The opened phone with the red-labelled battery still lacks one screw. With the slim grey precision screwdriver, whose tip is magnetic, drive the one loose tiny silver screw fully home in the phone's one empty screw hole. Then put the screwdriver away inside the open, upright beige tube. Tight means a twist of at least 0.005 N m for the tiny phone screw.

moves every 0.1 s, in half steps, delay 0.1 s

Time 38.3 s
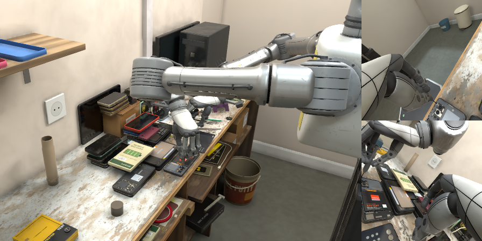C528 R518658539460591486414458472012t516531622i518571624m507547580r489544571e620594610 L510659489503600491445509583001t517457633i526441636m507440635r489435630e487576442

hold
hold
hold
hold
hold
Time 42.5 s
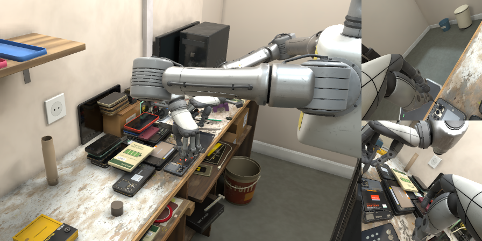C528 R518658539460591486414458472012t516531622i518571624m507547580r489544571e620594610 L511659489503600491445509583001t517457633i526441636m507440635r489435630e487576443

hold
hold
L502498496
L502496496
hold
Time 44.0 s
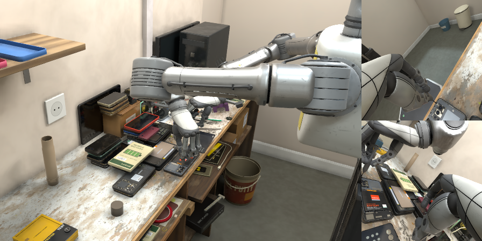C528 R518658539460591486414458472012t516531622i518571624m507547580r489544571e620594610 L511659489503600491445509583001t517457633i526441636m507440635r489435630e487576442

L502500496
hold
hold
hold
L500498500
hold
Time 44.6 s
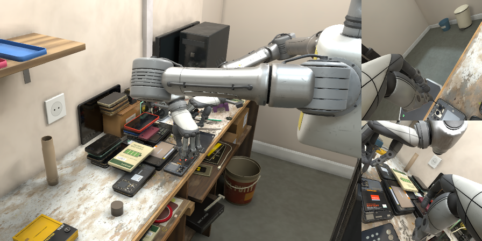C528 R518658539460591486414458472012t516531622i518571624m507547580r489544571e620594610 L511659489503600491445509583001t517457633i526441636m507440635r489435630e487576442

L501500499
hold
hold
L501500499
L501502499500506500500
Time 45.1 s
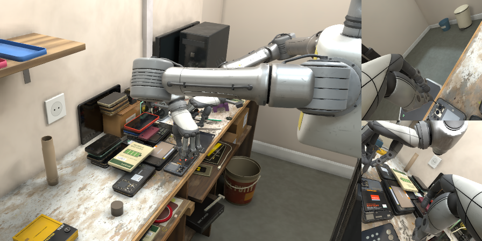C528 R518658539460591486414458472012t516531622i518571624m507547580r489544571e620594610 L511659489503600491445509583001t517457633i526441636m507440635r489435630e487577443

L501502499500514500500
L501500499500522500500
L503500497500530500500
L503500497500538500500
L503500497500544500500
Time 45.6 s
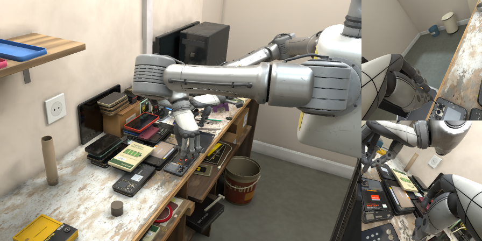C528 R518658539460591486414458472012t516531622i518571624m507547580r489544571e620594610 L511659489501600490465509593001t517457633i526441636m507440635r489435630e489575447

L504500499500548500500
L504500499501548501500
L503500497500542503500
L503500497499534501500
L503500497500526500500
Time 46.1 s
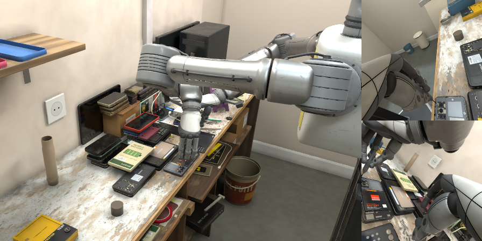C528 R518658539460591486414458472012t516531622i518571624m507547580r489544571e620594610 L511659489497599491503510600001t517457633i526441636m507440635r489435630e491571453

L501500499500518500500
L500500497
L500500497500504500500
hold
hold
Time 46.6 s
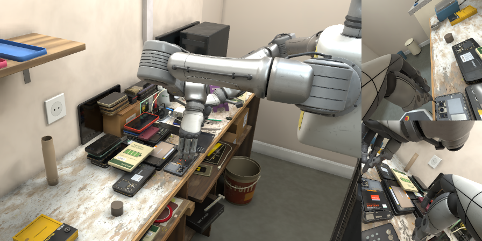C528 R518658539460591486414458472012t516531622i518571624m507547580r489544571e620594610 L511660489496599491512510599001t517457633i526441636m507440635r489435630e491570454

L503500497501504501500
L504500496501512501500
L504500496501522501500
L504500496500530503500
L504500496500540503500
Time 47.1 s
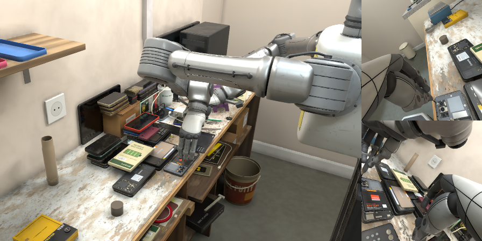C528 R518658539460591486414458472012t516531622i518571624m507547580r489544571e620594610 L512660489493599492526509596001t517457633i526441636m507440635r489435630e492568455

L504500496500546500500
L503500497500550500500
L502500496500550500500
L502500496500550500500
L502500496500548500500
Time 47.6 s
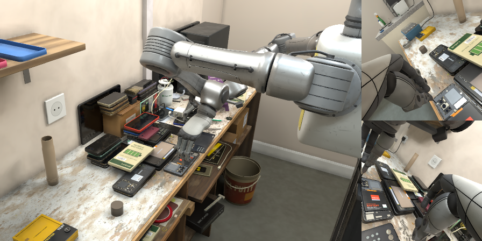C528 R518658539460591486414458472012t516531622i518571624m507547580r489544571e620594610 L512660489491599496565509576001t517457633i526441636m507440635r489435630e493562458

L502500496500542500500
L502500496500534500500
L502500496500526500500
L502500496500520500500
hold
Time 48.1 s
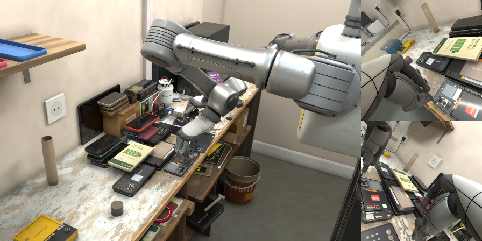C528 R518658539460591486414458472012t516531622i518571624m507547580r489544571e620594610 L512660488490599499584509553001t517457633i526441636m507440635r489435630e494558459

hold
hold
L499496499
L499492499500498500500
L499492499500486500500
L500494497501472501500
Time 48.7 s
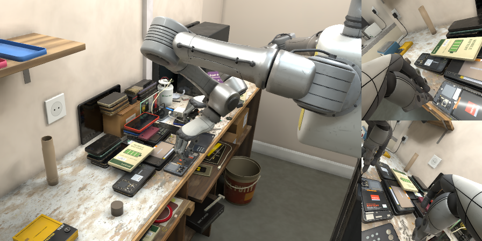C528 R518658539460591486414458472012t516531622i518571624m507547580r489544571e620594610 L512659488490599498584510553001t517457633i526441636m507440635r489435630e494557459

L500496500501454501500
L500498500500438500500
L499498501501418499500
L497500500501404499500
L496500501500398500500
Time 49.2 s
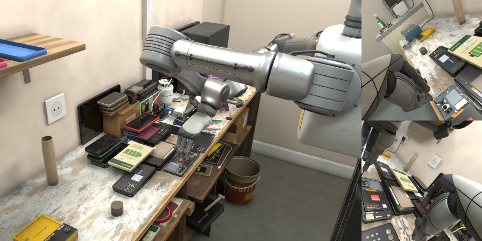C528 R518658539460591486414458472012t516531622i518571624m507547580r489544571e620594610 L512658489492599494543509590001t517457633i526441636m507440635r489435630e492566456

L497500500500398500500
L497498500500398500500e486540461
L496498498501398499500
L496498498503398500500
L496500496500400500500
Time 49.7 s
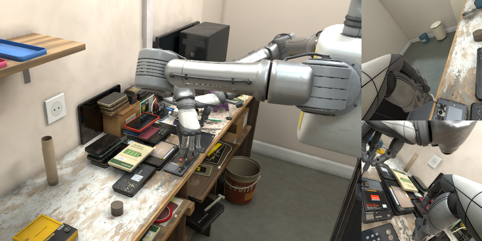C528 R518658539460591486414458472012t516531622i518571624m507547580r489544571e620594610 L511658489500599489454510588001t517457633i526441636m507440635r489435630e488576444

L496500496500412500500
L497500494501426499500
L499500496503444500500
L499500496503460500500
L502500496501480501500
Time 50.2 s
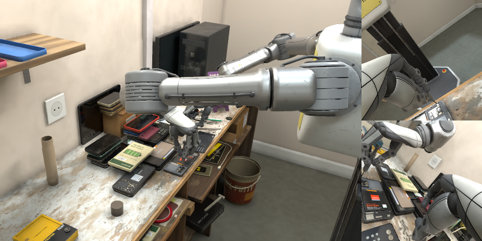C528 R518658539460591486414458471012t516531622i518571624m507547580r489544571e620594610 L510658489507599491409510540001t517457633i526441636m507440635r489435630e485581429

hold
hold
L501498499501500499500
hold
L500500497
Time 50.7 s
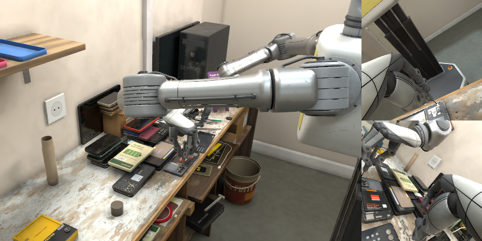C528 R518658539460591486414458472012t516531622i518571624m507547580r489544571e620594610 L510658489508599492407510534001t517457633i526441636m507440635r489435630e484581427

L501504499
L501506499
L501506499
hold
L501500499500508500500
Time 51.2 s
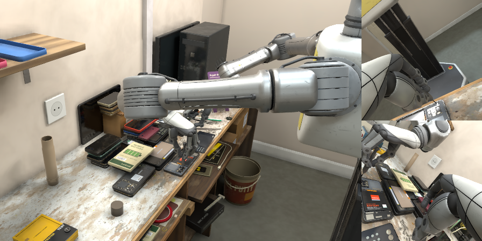C528 R518658539460591486414458472012t516531622i518571624m507547580r489544571e620594610 L510659489508599492407510535001t517457633i526441636m507440635r489435630e485582428

L501500499499516501500
L501502499499526501500
L504502499500536500500
L504500499500546500500
L503500500500554500500
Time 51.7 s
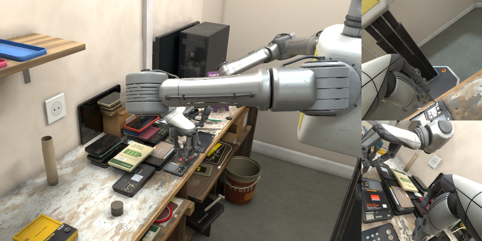C528 R518658539460591486414458472012t516531622i518571624m507547580r489544571e620594610 L511660489506599491416510554000t517457633i526441636m507440635r489435630e486580435

L503500500500558500500
L504500499499560501500
L506500497500558503500
L503500497501558501500
L504500496500558500500e513478540
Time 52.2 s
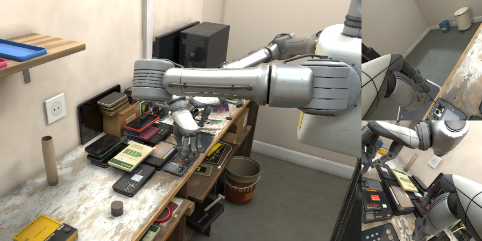C528 R518658539460591486414458472012t516531622i518571624m507547580r489544571e620594610 L511660489500599489454510588000t517457633i526441636m506440635r489435630e489576447

L504500496500558500500
L506500497500558500500
L506500497500558500500
L504500496499558501500
L502500496501556501500
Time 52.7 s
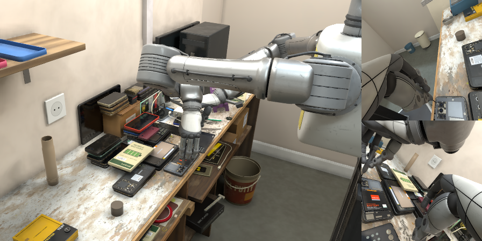C528 R518658539460591486414458472012t516531622i518571624m507547580r489544571e620594610 L512660489495599491505510599000t517457633i526441636m506440635r489435630e491570454

L503500497500548500500
L502500496500540500500
L502500496500532500500
L502500496500522500500
L503500497500512500500
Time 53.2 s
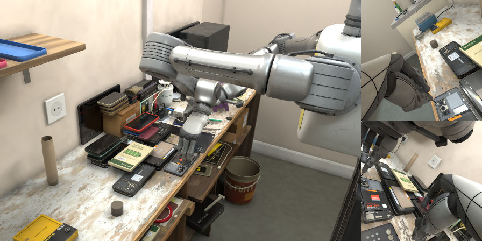C528 R518658539460591486414458472012t516531622i518571624m507547580r489544571e620594610 L512660489491599493542510590000t517457633i526441636m506440635r489435630e493565457

hold
L500500497
hold
hold
L500496497
L500492497500496500500
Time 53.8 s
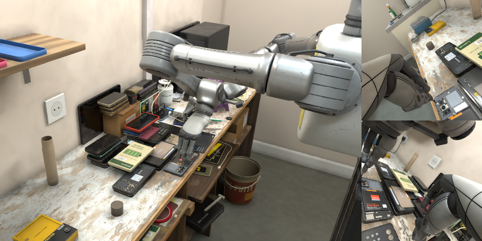C528 R518658539460591486414458472012t516531622i518571624m507547580r489544571e620594610 L512659489491599494545510589001t517457633i526441636m506440635r489435630e493565457

L499492499500486500500
L499494499500474500500
L500496500500458500500
L500498500500444500500e497506494
L497498500500428500500e495506488
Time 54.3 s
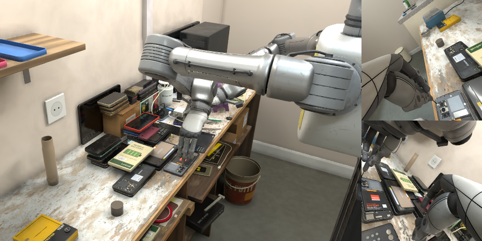C528 R518658539460591486414458472012t516531622i518571624m507547580r489544571e620594610 L512658489494599491517510598001t517457633i526441636m506440635r489435630e492567456

L496498501500414500500
L496498498501408499500
L494498497501406499500
L496500496501408499500
L496500496500410500500e481524433
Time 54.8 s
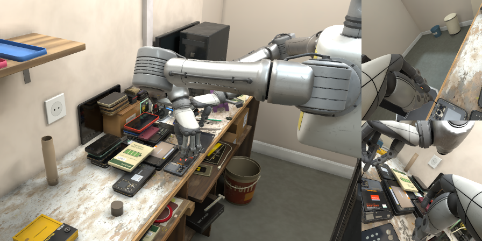C528 R518658539460591486414458471012t516531622i518571624m507547580r489544571e620594610 L511658489502599489441510580001t517457633i526441636m506440635r489435630e487574444

L499500496500420500500
L499500496500432500500e488528437
L499500496503448500500
L500500494503464500500
L502500496501482499500
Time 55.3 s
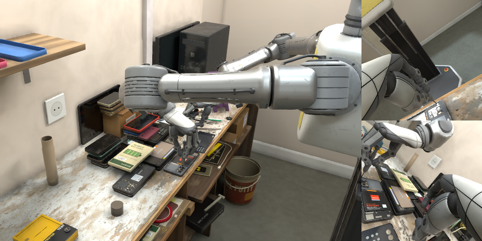C528 R518658539460591486414458472012t516531622i518571624m507547580r489544571e620594610 L510658489507599492408510537001t517457633i526441636m506440635r489435630e484578430

hold
hold
hold
L500502497
L500506497
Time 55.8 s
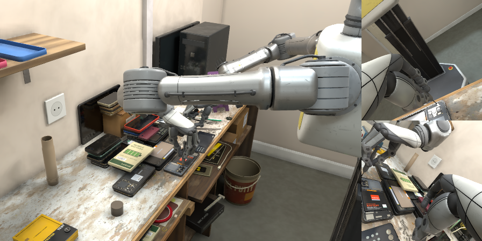C528 R518658539460591486414458471012t516531622i518571624m507547580r489544571e620594610 L510659489508599492407510535001t517457633i526441636m506440635r489435630e484579429

hold
L503502497
L503502497500506500500
L501502499500516500500
L501500499500526500500
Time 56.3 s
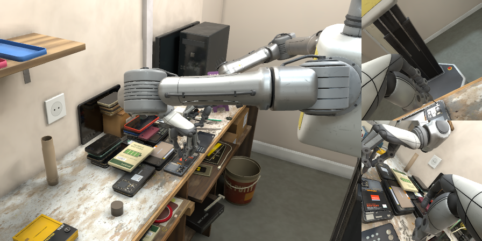C528 R518658539460591486414458471012t516531622i518571624m507547580r489544571e620594610 L510660489508599492409511539000t517457633i526441636m506440635r489435630e485579430

L503500500499536501500
L504502499500546503500
L504500499501554501500
L504500499500558500500
L504500499500560500500
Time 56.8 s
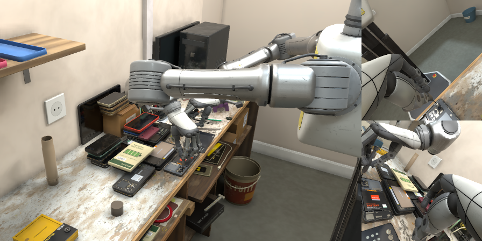C528 R518658539460591486414458472012t516531622i518571624m507547580r489544571e620594610 L511660489504599490432510573000t517457633i526441636m506440635r489435630e487576441

L504502499500560500500
L503500497499558501500
L503500497499558501500
L503500497501558501500
L504500496501558501500
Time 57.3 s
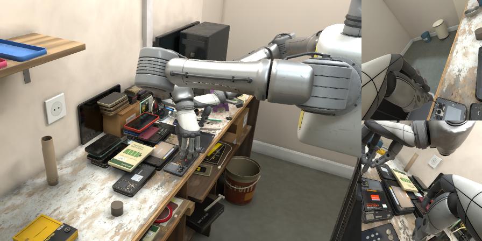C528 R518658539460591486414458472012t516531622i518571624m507547580r489544571e620594610 L511660489498599489478510597000t517457633i526441636m506440635r489435630e490572451

L504500496500558500500
L504500496500558500500
L504500496500556500500
L504500496500550500500
L502500496499542501500
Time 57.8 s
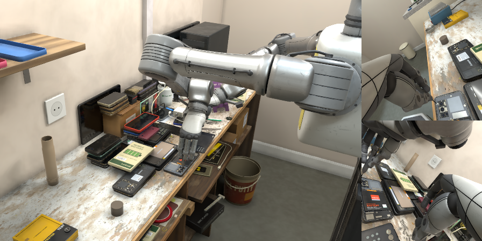C528 R518658539460591486414458472012t516531622i518571624m507547580r489544571e620594610 L512660489493599492528510595000t517457633i526441636m506440635r489435630e492566457

L502500496500530500500
L503500497500522500500
hold
L500500497
hold
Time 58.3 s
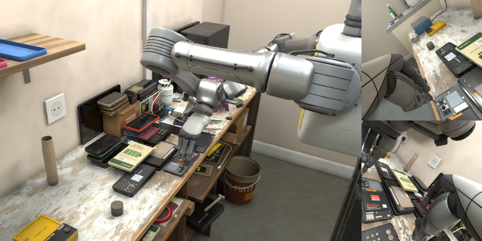C528 R518658539460591486414458472012t516531622i518571624m507547580r489544571e620594610 L512660489491599493544510589000t517457633i526441636m506440635r489435630e493563459

hold
L500496497
L500494497
L501492499501488501500
L500494500501474501500
L499496499500458500500
L497498500501444499500
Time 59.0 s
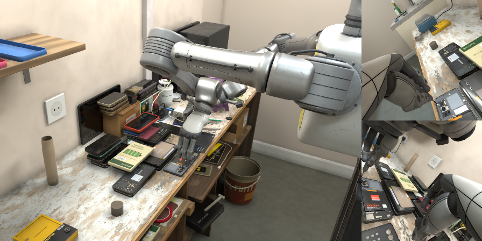C528 R519658539460591486414458472012t516531622i518571624m507547580r489544571e620594610 L512659489492599492533510594001t517457633i526441636m506440635r489435630e492565457

L497498500501426499500
L497500500500414500500
L496498498500410500500e484532460
L496498498501408499500
L497498497501408499500
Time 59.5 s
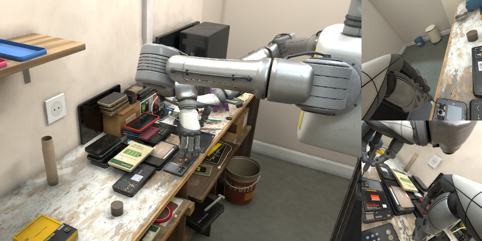C528 R518658539460591486414458472012t516531622i518571624m507547580r489544571e620594610 L511658489499599489463510592001t517457633i526441636m506440635r489435630e488573447

L497500494501410499500
L497500494501420499500
L497500494501432499500
L499500496500448500500
L500500497500464500500
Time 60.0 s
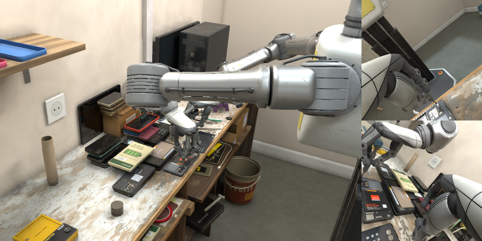C528 R518658539460591486414458471012t516531622i518571624m507547580r489544571e620594610 L510658489507599491411510545001t517457633i526441636m506440635r489435630e485579431

L501500499503482500500
hold
hold
L501498499500500500500
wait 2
L502502496
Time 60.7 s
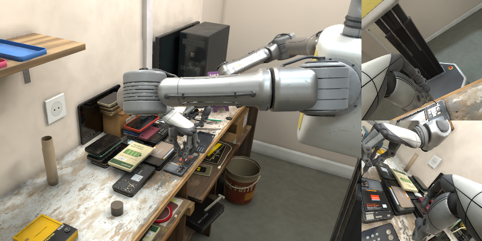C528 R518658539460591486414458471012t516531622i518571624m507547580r489544571e620594610 L510659489508599492407510534001t517457633i526441636m506440635r489435630e484579428

L502504496
L503504497
L501502499500502500500
L501502499500508500500
L501502499500516500500
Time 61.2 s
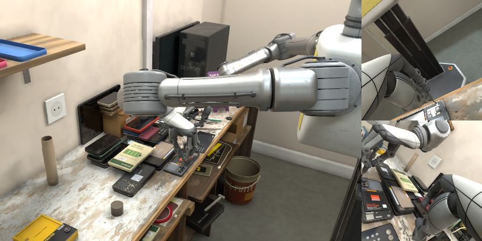C528 R518658539460591486414458471012t516531622i518571624m507547580r489544571e620594610 L510660489508599492408510537000t517457633i526441636m506440635r489435630e484580429

L501502499500526500500
L501500499500536500500
L504500499500546500500
L504502499501554501500
L504500499501558501500
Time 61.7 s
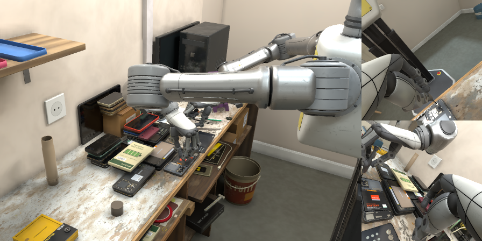C528 R518658539460591486414458472012t516531622i518571624m507547580r489544571e620594610 L511660489505599490425510566000t517457633i526441636m506440635r489435630e486578438

L504500499499560501500
L504502499499560501500
L503502497500558500500e514478544
L503500497500558500500
L503500497501558501500
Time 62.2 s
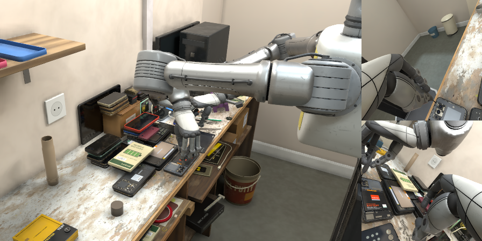C528 R518658539460591486414458472012t516531622i518571624m507547580r489544571e620594610 L511660489499599489468510594000t517457633i526441636m506440635r489435630e489572449

L506500497501558501500
L504500496499558501500
L504500496499558501500
L502500496500556500500
L503500494500550500500
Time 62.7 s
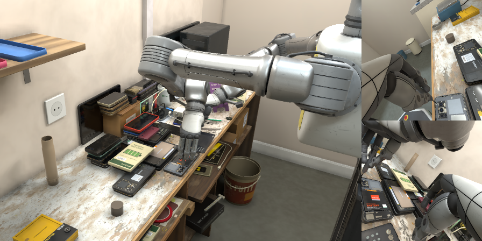C528 R519658539460591486414458472012t516531622i518571624m507547580r489544571e620594610 L511660489494599491520510598000t517457633i526441636m506440635r489435630e492566456

L502500496500542500500
L503500497500532500500
L503500497500522500500
L500500497500512500500
L500500497
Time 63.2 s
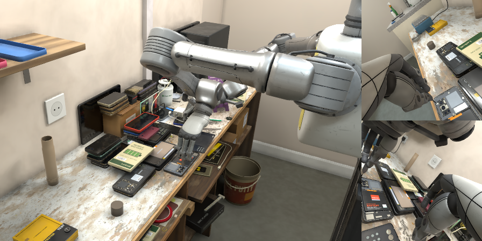C528 R518658539460591486414458472012t516531622i518571624m507547580r489544571e620594610 L512660489492599493544510589000t517457633i526441636m506440635r489435630e493563459

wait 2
L500496497
L500494497501498501500
L500492497501488501500
L501494499500474500500
L500496500500456500500
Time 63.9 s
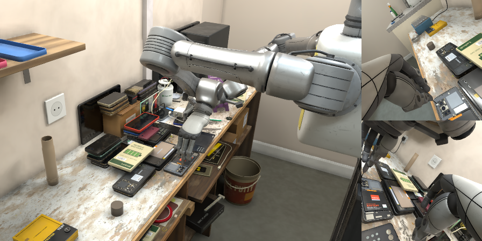C528 R518658539460591486414458472012t516531622i518571624m507547580r489544571e620594610 L511659489492599493539510591001t517457633i526441636m506440635r489435630e493563458

L500498500500442500500
L497498500500428500500
L496498498500416500500
L496498498501410499500
L496500498501408499500
